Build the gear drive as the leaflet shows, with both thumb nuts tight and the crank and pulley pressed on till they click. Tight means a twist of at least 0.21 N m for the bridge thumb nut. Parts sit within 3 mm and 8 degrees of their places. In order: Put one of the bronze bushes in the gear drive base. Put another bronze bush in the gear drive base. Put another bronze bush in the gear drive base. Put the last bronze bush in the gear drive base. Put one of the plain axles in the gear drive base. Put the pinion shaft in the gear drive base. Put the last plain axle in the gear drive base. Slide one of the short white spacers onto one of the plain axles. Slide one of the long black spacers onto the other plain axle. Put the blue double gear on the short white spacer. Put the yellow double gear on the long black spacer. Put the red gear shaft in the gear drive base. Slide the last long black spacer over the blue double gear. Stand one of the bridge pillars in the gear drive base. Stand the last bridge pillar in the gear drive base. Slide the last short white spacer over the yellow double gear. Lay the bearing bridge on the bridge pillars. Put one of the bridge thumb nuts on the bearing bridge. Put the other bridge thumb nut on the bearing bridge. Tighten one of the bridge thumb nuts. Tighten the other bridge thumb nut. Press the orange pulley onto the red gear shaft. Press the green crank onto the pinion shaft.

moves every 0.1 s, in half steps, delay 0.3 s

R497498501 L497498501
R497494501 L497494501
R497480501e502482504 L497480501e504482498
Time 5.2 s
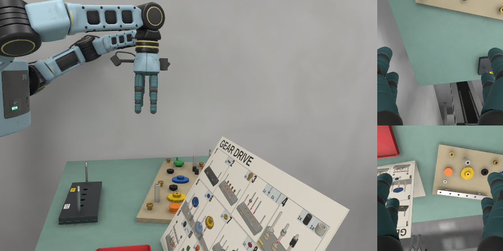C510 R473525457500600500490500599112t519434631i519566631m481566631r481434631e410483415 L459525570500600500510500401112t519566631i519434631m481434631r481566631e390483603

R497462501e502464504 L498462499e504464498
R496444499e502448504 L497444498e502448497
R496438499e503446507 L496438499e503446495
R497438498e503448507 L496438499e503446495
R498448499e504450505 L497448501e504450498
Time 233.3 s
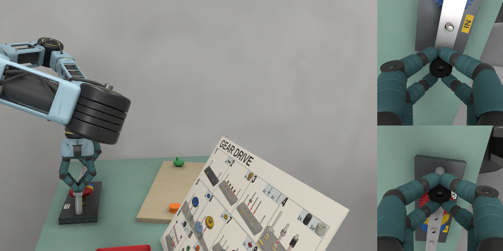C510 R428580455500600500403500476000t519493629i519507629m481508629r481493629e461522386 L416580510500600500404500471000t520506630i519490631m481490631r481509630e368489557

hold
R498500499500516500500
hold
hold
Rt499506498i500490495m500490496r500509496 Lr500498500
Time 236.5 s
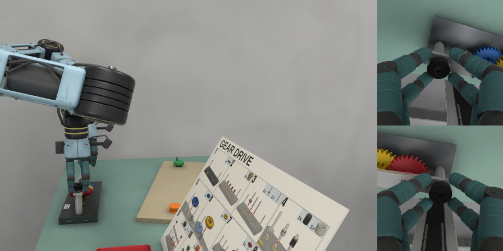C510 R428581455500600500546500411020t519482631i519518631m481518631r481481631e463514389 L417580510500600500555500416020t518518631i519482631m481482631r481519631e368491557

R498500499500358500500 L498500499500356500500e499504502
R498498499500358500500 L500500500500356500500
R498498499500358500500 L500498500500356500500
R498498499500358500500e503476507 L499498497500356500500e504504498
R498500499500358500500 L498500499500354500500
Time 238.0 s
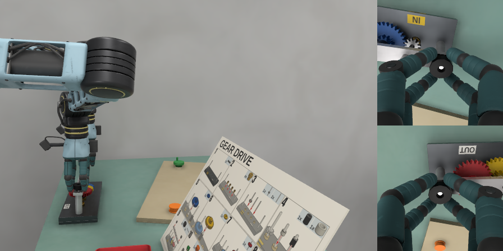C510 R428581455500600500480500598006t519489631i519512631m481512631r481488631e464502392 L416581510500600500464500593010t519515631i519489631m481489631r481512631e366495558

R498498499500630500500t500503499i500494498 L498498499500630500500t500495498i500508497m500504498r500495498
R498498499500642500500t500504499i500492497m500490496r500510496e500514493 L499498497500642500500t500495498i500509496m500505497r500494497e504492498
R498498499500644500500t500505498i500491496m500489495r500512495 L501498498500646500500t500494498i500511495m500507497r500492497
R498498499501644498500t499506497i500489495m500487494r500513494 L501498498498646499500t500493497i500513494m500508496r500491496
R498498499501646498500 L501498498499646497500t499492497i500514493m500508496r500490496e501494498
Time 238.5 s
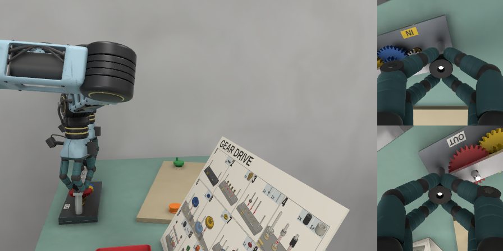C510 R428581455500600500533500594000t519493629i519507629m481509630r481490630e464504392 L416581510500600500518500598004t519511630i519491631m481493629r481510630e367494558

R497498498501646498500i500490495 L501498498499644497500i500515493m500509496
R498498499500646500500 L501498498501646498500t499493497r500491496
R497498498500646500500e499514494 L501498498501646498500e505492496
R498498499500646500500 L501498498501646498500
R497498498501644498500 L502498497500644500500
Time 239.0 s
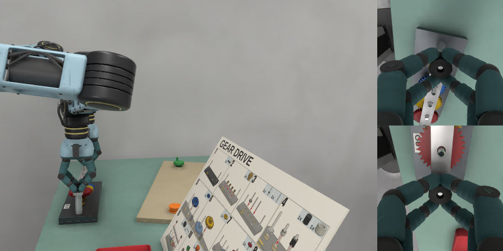C510 R428581455500600500599500514000t519494629i519507629m481509630r481491630e464508390 L416581510500600500595500530002t519509630i519491631m481494628r481508629e367492558

R497496498501644498500 L502498497500646500500
R497496498501644498500 L502498497498646499500e505494496
R497498498500646500500 L502498497498646499500
R497498498500646500500 L502496497499646497500
R497496498500646500500 L502496497499646497500
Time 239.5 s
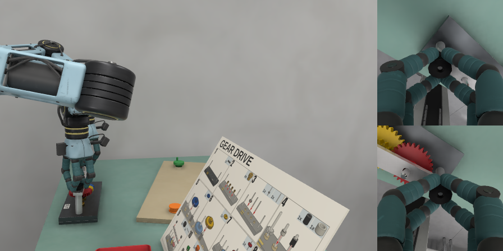C510 R428581455500600500559500419000t519494629i519507629m481509630r481491630e463512389 L416581510499600500571501429002t519509629i519491631m481494629r481507629e368492557

R497496498500646500500e496518495 L502496497498646499500e504494498
R497496498500644500500 L503498495500644500500
R497496498501644498500 L503496495500644500500
R497496498501644498500 L502496494500644500500
R498496499500646500500 L502496494498646499500e505496496
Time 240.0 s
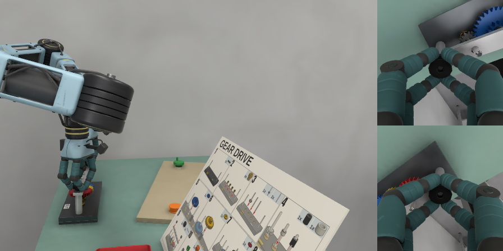C510 R428581455500600499465499406000t519494629i519507629m481508629r481491630e462517387 L416581510500600500481500402002t519509629i519491631m481494629r481508629e367491557

R498496499500646500500 L502498494498646499500
R498496499500646500500 L500496493498646499500
R498496499501646498500e494520498 L499496494500646500500
R498496499501638498500 L499496494500638500500t499492497i500515493m500509495r500489495
R498496499500596500500 L499496494500598500500e505494496
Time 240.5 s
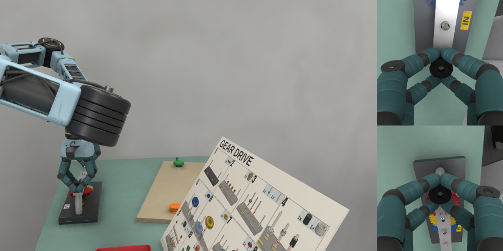C510 R428581455500600500400500498000t519493629i519507629m481508629r481491630e461522386 L416581510500600500402500482001t519509629i519492630m481495628r481508629e368489557

R498496499500550500500
L498496496500516500500
hold
hold
Lm500509496
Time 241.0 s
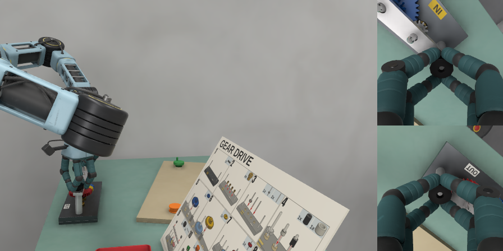C510 R428581455500600499425500566000t519493629i519507629m481508629r481491630e459526385 L416581510500600500415500553001t519509630i519492630m481495628r481508629e368489557

Rt500502500i500494498m500493497r500507497 Lt499496498i500509495m500504498r500494497
Rt500494501i500504500m500503500r500498500 Lt499503500i500498499m500494501r500503500
Rt500489502i500510502m500509501r500492501 Lt499508501i500491500m500488502r500509501
Rt499489502i500511502m500510502r500492501 Lt500508502i500490501m500487503r500509502
Rt499491502i500510502m500509502r500492501 Lt500507501i500491501m500488502r500508502
Rt500497501i500504501m500504501r500496501 Li500496500m500495501
Rt500501500i500501500r500499500 Lt500501500i500499500m500499500r500501500
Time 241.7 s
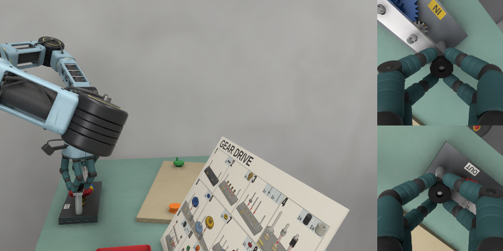C510 R428581455500600500426500567011t519486630i519513630m481513630r481486630e459526386 L416581510500600500416500555011t519514630i519487630m481488630r481514630e368489557

Lt500499500
hold
R498498499500492500500 L498498499500492500500
R498498499500452500500 L498500499500452500500
R498500499500406500500 L498500499500406500500
R498500499500372500500 L498500499500370500500
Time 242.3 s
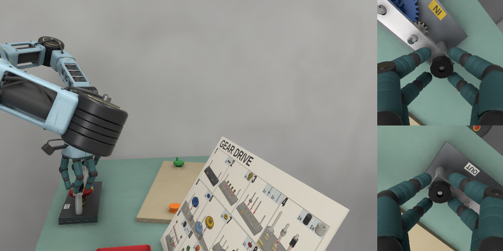C510 R428581455500600500426500567020t518482631i519519631m481518631r481482631e459526386 L416581510500600500416500555020t519518631i519482631m481481631r481518631e368489557

R498500499500358500500 L498498499500358500500e500502500
R498498499500356500500 L498498499500354500500
R498498499500354500500 L498498499500354500500
R498498499500354500500e508470506 L498500499500354500500e497502501
R498498499500354500500 L498500499500356500500
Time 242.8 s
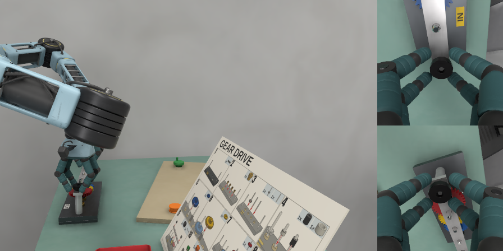C510 R428581455500600500400500508020t518482631i519518631m481518631r481482631e460523386 L416581510500600500400500492020t519518631i519482631m481481631r481518631e368490557

R498500499500356500500 L498500499500356500500
R497500498500356500500 L498498499500356500500
R498498499500356500500 L498498499502354501500e503502499
R498498499500354500500 L498498499502354501500
R498498499500354500500 L498500499502354501500
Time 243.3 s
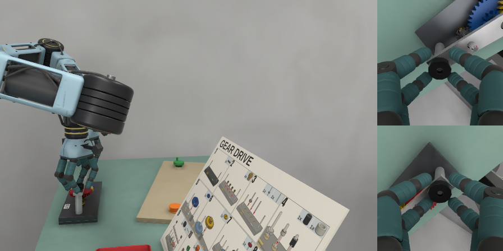C510 R428581455500600500457500410020t518482631i519518631m481518631r481482631e462517388 L416581510500600499471499404020t519518631i519482631m481481631r481518631e368490557

R499500497500354500500 L498500499501356498500e500504500
R498500499500356500500e504474508 L497500498501356498500
R498498499500356500500 L497498498500354500500
R498498499500356500500 L498498499500354500500
R498498499499354502500 L498498499500354500500e499504502
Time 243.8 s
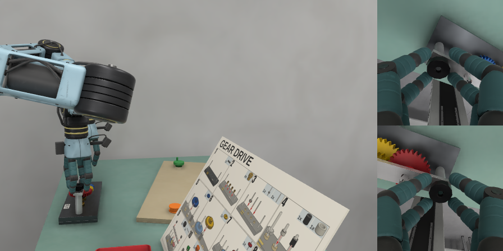C510 R428581455500600500560500420020t518482631i519518631m481518631r481482631e463513389 L417581510500600500571500430020t519518631i519482631m481482631r481518631e368491557

R498500499499354502500 L499500497500356500500
R498500499500354500500 L499500497500356500500
R499500497502356501500 L498500499500354500500e504504498
R499498497502356501500 L498498499500354500500
R499498497500356500500 L498498499500354500500
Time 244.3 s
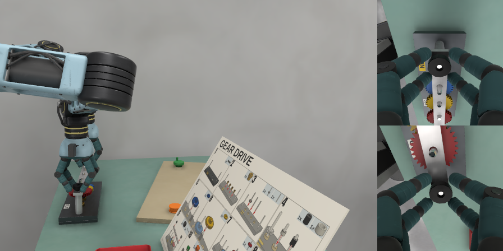C510 R428581455500600499599500516020t518482631i519518631m481518631r481482631e464508391 L416581510500600500595500531020t519518631i519482631m481482631r481518631e367492558

R498498499500354500500t500506500i500495500m500494500r500505500 L498498499500356500500t500495500i500504500m500505500r500495500
R500500500500354500500 L498500499499354502500e499506502
R500500500500362500500t500506500i500495500m500494500 L498500499500362500500t500495500i500505500m500505500r500495500
R498500499500404500500i500495500m500495500r500505500 L498500499500402500500t500499500i500505500m500505500r500495500
R498498499498450499500t500502499i500497499m500496499r500503499 Li500504500m500504500
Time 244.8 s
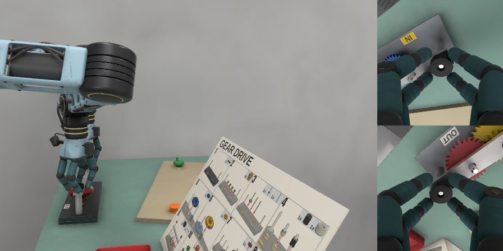C510 R428580455500600500532500595015t518485631i519516631m481516631r481484631e464504391 L416581510500600500517500599016t519516631i519483631m481484631r481516631e367493558

Rt500507497i500491497m500490496r500509497 Lt500496498i500503498m500504498r500496498
R498498499500504500500t500510496i500487494m500486493r500513494 L499498497500506500500t500491497i500508496m500508496r500491496
R498498499500548500500t500507497i500491496m500489495r500510496e502498501 L499498497500548500500t500491497i500509496m500509496r500491496
R498498499500596500500 L499498497500594500500t500492497i500509496r500492496
R497498498500630500500m500492497r500507497 L499498497500630500500t499492496i500511495m500506497r500493496e504492498
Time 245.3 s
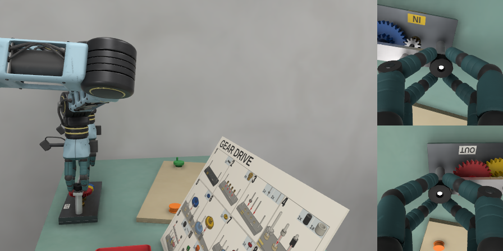C510 R428581455500600500479500598002t519491630i519509630m481509631r481490630e464502392 L416581510500600500464500593008t519513631i519489630m481490630r481511631e366494558

R497498498500642500500r500508497 L499498497500644500500t499492496i500511495m500508496r500490495
R497498498501644498500t499506497i500492496m500490495r500509496 L499496497500646500500t499492497i500512495
R497498498501646498500i500491496m500489495r500510496 L499496497500646500500m500508496e504492498
R498498499501646498500 L501496498498648499500
R498498499500646500500t500507497i500490495m500488494r500510495 L501496498498648499500
